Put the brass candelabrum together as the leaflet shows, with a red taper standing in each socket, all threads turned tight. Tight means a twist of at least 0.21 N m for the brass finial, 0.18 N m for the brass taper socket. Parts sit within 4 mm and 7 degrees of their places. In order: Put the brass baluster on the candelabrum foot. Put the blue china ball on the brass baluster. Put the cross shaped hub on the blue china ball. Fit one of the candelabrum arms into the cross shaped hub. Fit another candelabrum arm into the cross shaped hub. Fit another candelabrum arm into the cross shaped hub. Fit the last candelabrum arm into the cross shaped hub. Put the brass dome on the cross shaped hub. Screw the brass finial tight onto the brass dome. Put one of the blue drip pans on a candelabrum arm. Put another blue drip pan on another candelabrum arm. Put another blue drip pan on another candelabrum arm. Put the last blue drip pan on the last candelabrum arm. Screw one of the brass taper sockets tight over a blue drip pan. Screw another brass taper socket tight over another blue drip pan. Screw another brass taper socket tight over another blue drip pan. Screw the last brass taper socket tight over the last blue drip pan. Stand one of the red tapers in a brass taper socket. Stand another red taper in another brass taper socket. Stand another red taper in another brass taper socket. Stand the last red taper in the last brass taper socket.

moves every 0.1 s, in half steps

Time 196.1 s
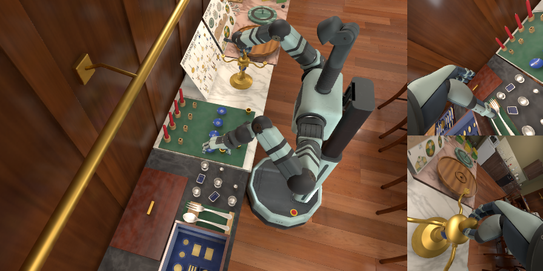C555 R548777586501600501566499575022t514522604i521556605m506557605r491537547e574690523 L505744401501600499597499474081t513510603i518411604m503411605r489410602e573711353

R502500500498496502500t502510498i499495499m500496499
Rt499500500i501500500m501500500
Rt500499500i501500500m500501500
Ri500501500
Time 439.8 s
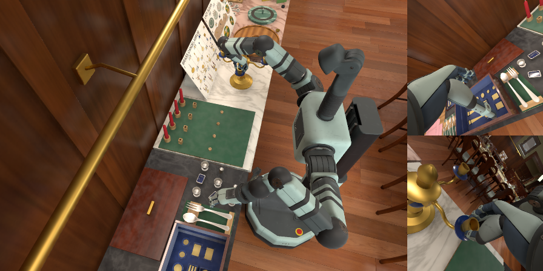C555 R540778556502600501597499477022t508521604i521555605m506557606r491536546e557699509 L512744347501600499600499491081t513510603i518411604m503411605r489410602e587711310

Rt508531488i497483494m499483493
Rt509532486i497483493
hold
Rt510532486m499482492
Ri496483493
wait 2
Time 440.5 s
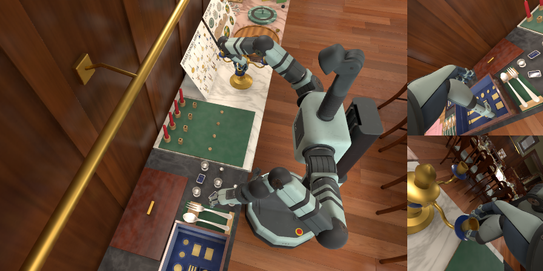C555 R540778556502600501597498477022t509521604i522554605m506557606r491536546e557700509 L512744347501600500600499491081t513510603i518411604m503411605r489410602e587711310

R502498498500508502500
R502498498500516502500t511532486i495482493
R502498498500518500500
R502498498500518500500
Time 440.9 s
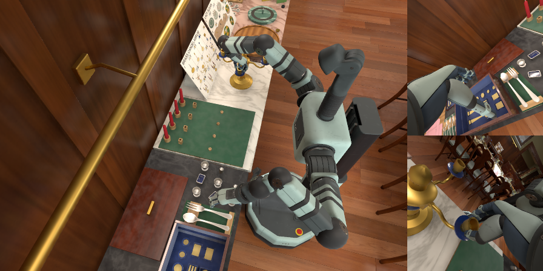C555 R540778556502600501595499468022t509521604i520555605m506557606r491536546e558700512 L512744347501600499600499491081t513510603i518411604m503411605r489410602e587711310

R500498496500512500500
hold
Rt511533486
hold
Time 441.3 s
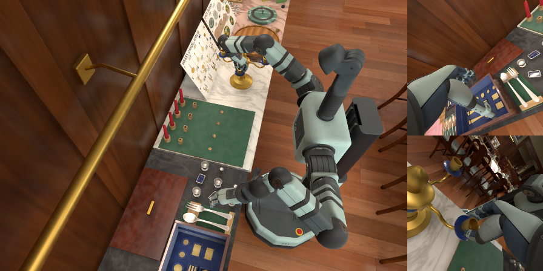C555 R540778556502600501593499464023t510521604i520555605m506556606r491536546e558701513 L512744347501600499600499491081t513510603i518411604m503411605r489410602e587711310

hold
R502498498500500500500
Rt511533485
hold
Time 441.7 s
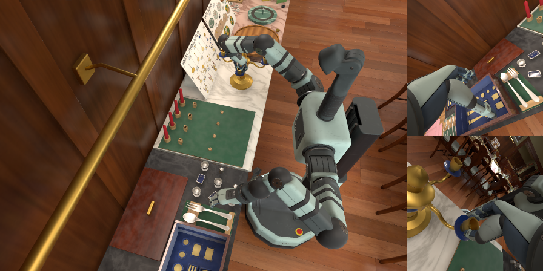C555 R540778556502600501593499464023t511521604i520555605m506556606r491536546e558701513 L512744347501600500600499491081t513510603i518411604m503411605r489410602e587711310

hold
Rt507521493i498488496m499489496
R502498498500500500500t501504500i500498500m500498500
Rt500499500i500501500m500501500
hold
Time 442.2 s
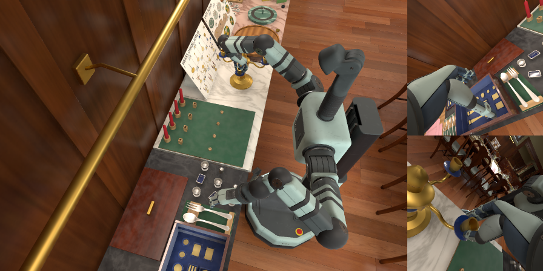C555 R540778555502600501593498465026t510519604i521557606m506558606r491536546e558701512 L512744346501600500600499491081t513510603i518411604m503411605r489410602e587711310

Ri499501500m500501500
Rt501500500m500501500
Rt500496500i499503500m500504500
Rt501493499i500507499m500506499r500498504
Rt502493500i500510499m500507499r500499504
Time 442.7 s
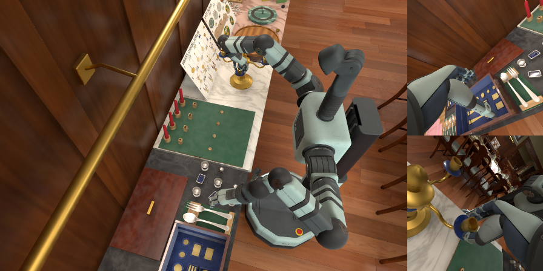C555 R540778555502600501593498464037t511514604i520563605m506563605r491535548e558701512 L512744346501600500600499491081t513510603i518411604m503411605r489410602e587711310

Ri500506500m499505500r500500505
Rt501499501r500499505
hold
R502496500t500504500i500498500m500498500r500499503
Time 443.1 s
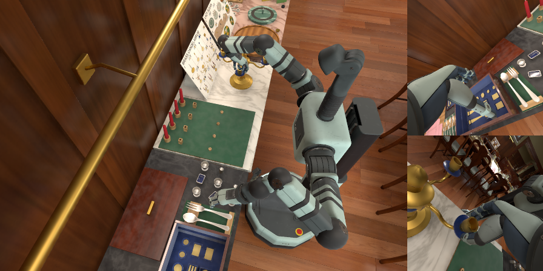C555 R540777555502600501593498464043t512512605i520567605m505567606r491534554e558701512 L512744346501600500600499491081t513510603i518411604m503411605r489410602e587711310

R502486500t500506500i500495500m500494500
R500472500500498502500
R490460496500490502500t500501500i500499500m500499500
R476454492500476500500t501509498i500496499m500496498
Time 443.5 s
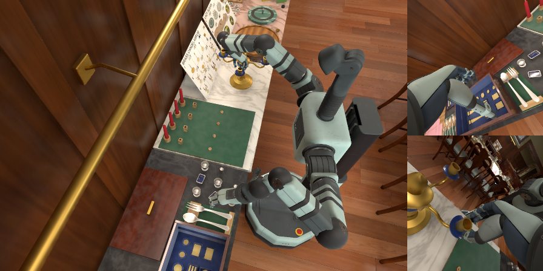C555 R538771555501600501595499469034t513517604i520563605m505562606r491534555e558699510 L512744347501600500600499491081t513510603i518411604m503411605r489410602e587711310

R442462486500446500500t500501500i500498500m500499500
R410474479500416500500t500503500i500498500m500497500
R392486475500402500500t500497501m500501501
R388494475500398500500m500501500
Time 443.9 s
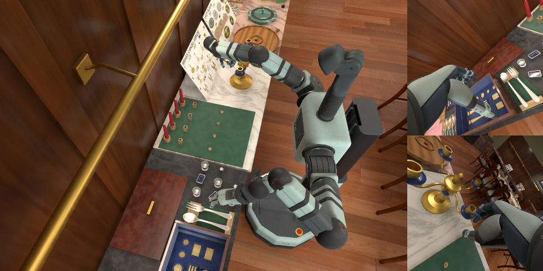C555 R517766550501600501595499532029t513519604i520561605m505560605r491534555e551702495 L511745346501600500600499491081t513510603i518411604m503411605r489410602e587711310

R390502475500396502500
R392506477500396502500
R392512477500398502500
R390516477500398502500
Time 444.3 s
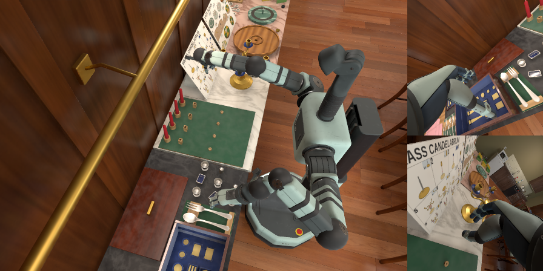C555 R493769544501600501544499590030t513518605i520561605m505561605r491534555e547707484 L512744346501600500600499491081t513510603i518411604m503411605r489410602e587711310

R388522477498396502500
R388528479498396502500
R392536481500400502500
R398544483500404502500
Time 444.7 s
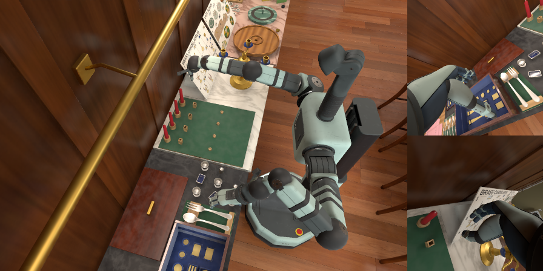C555 R468776537502600500469501595030t513518605i520561605m505561605r491534555e544713484 L512744346501600500600499491081t513510603i518411604m503411605r489410602e587711310

R410554485498416502500
R428560489498432504500
R458554496498458504500
R484540502498482502500
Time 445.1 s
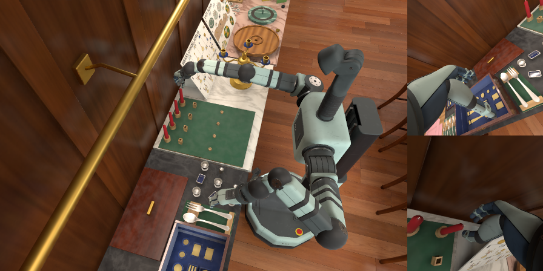C555 R455788534501600499432502573030t513518605i520561605m505561605r491534555e542726495 L511744346501600500600499491081t513510603i518411604m503411605r489410602e587712310

R498520504
R504504502500500502500
hold
hold
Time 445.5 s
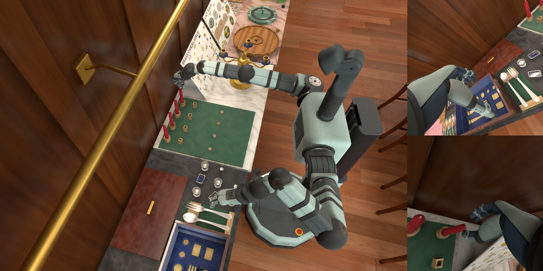C555 R454789534501600499431501572030t513518605i520561605m505561605r491534555e541729496 L512744346501600500600499491081t513510603i518411604m503411605r489410602e587712310

R504500504
hold
R504514502
R506540500500500502500
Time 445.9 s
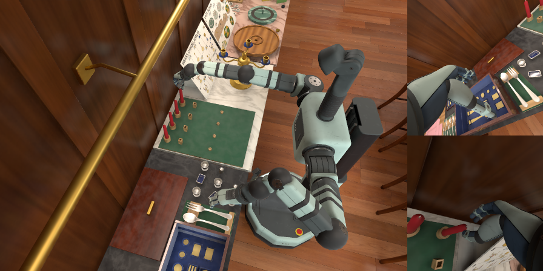C555 R454792534501600499431501572030t513518605i520561605m505561605r491534555e541730496 L512744346501600500600499491081t513510603i518411604m503411605r489410602e587712310

R506554502
R504546502
R504528502
R506512500
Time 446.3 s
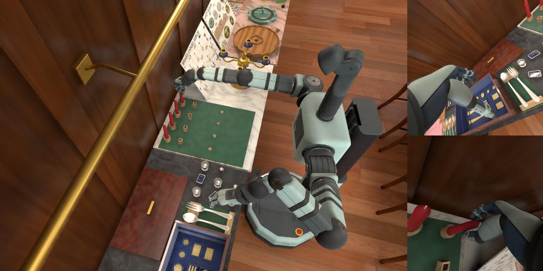C555 R454801534500600499431501572030t513518605i520561605m505561605r491534555e541736497 L512744346501600500600499491081t513510603i518411604m503411605r489410602e587712310

hold
hold
R504498500
hold
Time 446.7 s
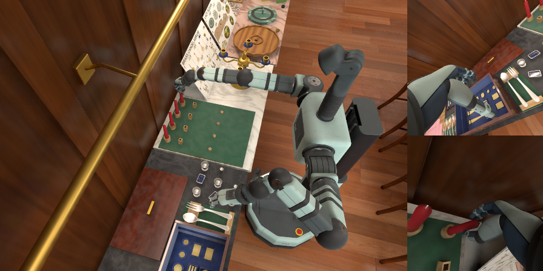C555 R454801534500600499431501572030t513518605i520561605m505561605r491534555e541736496 L512744346501600500600499491081t513510603i518411604m503411605r489410602e587712310

hold
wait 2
R506496502
hold
R506498500
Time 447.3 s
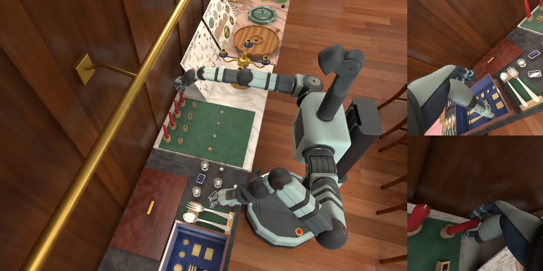C555 R455801534500600499431501572030t513518605i520561605m505561605r491534555e541735496 L512744346501600500600499491081t513510603i518411604m503411605r489410602e587712310

hold
hold
R504500498t500503500i500499500m500498500
R502502498t500506500i500495500m500495500
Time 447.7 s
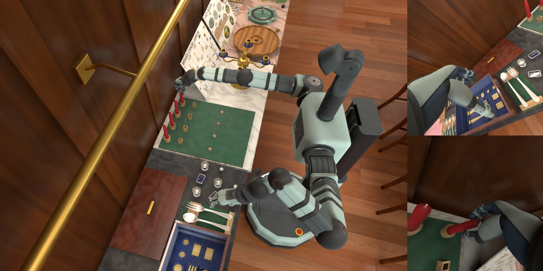C555 R455801534500600499431501572030t513518605i520560605m505560605r491534555e541735496 L512744346501600500600499491081t513510603i518411604m503411605r489410602e587712310

Rm500495500
Rt500505500i500495500m500495500
R506500500t500505500i500495500m500495500
Rt500505500i500495500m500495500
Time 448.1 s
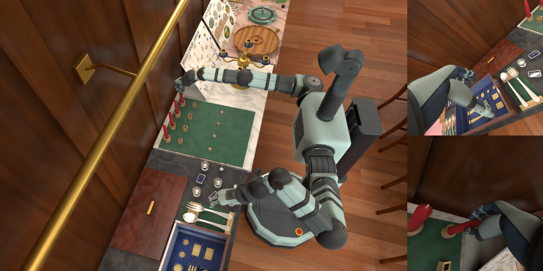C555 R454801534500600499431501573017t513525605i520554605m505554605r491534555e541735496 L512744346501600500600499491081t513510603i518411604m503411605r489410602e587712310

Rt500505500i500495500m500495500
Rt499500500i500499500m500497500
Rt500506498i500498499m500498499
Rt501511496i499496498m500497497r500500498
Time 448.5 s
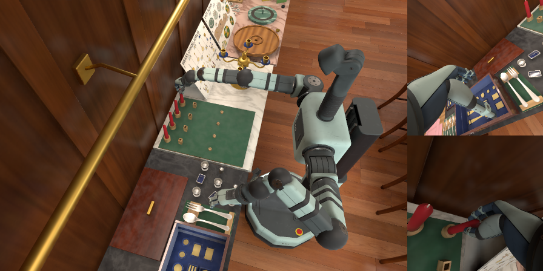C555 R455801534500600499431501572013t513526605i520552605m505551606r491534555e541735496 L512744346501600500600499491081t513510603i518411604m503411605r489410602e587712310

Rt501513495i499495498m500496497
Rt500509497i499496499m500496498r500500498
R504496500r500500498
R504482500i499495499r500500498
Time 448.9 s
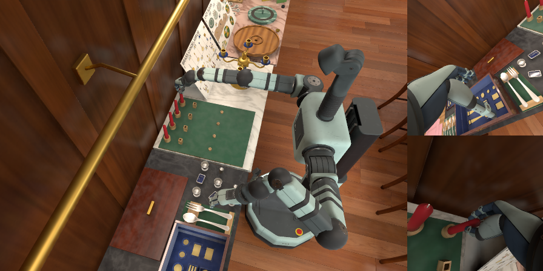C555 R454801534500600499431501572012t513528604i520552605m505552605r491534553e541735496 L512744346501600500600499491081t513510603i518411604m503411605r489410602e587712310

R506464502m500495498r500500498
R510436502r500500498
R518414504t501509497r500500498
R542400510t501510497r500501498e514418472
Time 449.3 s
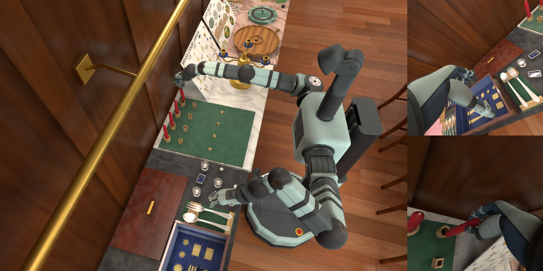C555 R456789535500600499431501573012t513528604i520552605m505552605r491534550e542725494 L512744346501600500600499491081t513510603i518411604m503411605r489410602e587712310

R568398519r500501498e524406460
R588406529t501511497i499494498r500501498e532406462
R598420537t501512497m499494498e536418472
R604432547r500501499e538430484
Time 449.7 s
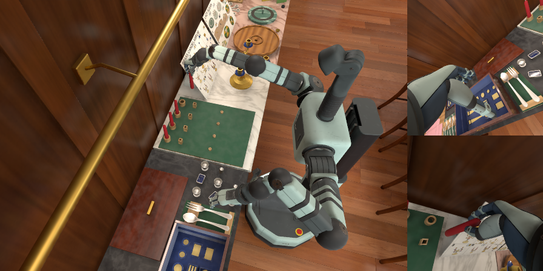C555 R473768541499600499431500573011t513528604i520552605m505552605r491535548e549704485 L512744346501600500600499491081t513510603i518411604m503411605r489410602e587712310

R606440553t501512496e538440494
R606446559e536448506
R606452563e534454516
R607456567e534460526
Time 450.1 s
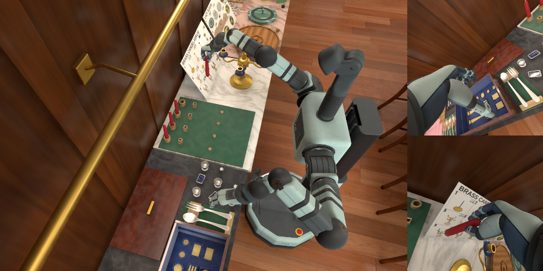C555 R495756553499600499431500573011t513528604i520552605m505551605r491536547e557692485 L512744346501600500600499491081t513510603i518411604m503411605r489410602e587711310

R605460571
R603464575
R601466579500500498500
R599470583
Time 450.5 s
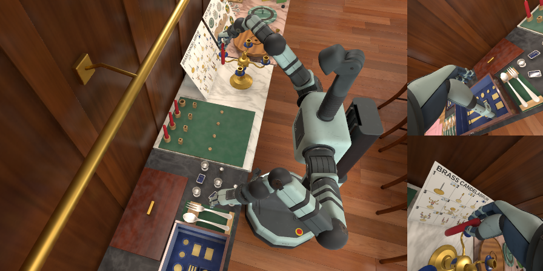C555 R517747570499600500431500573011t513528604i520552605m505551605r491536547e566684494 L512744346501600500600499491081t513510603i518411604m503411605r489410602e587711310

R595474585
R593476589
R589480593
R587484599
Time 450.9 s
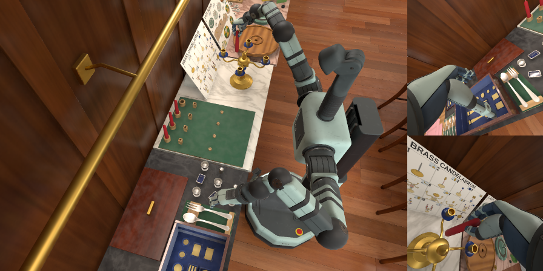C555 R537742590500600500431500573011t513528604i520552605m505551605r491536547e576682510 L512744346501600500600499491081t513510603i518411604m503411605r489410602e587711310

R583488601
R575496599
R563504592500500498500
R544512566
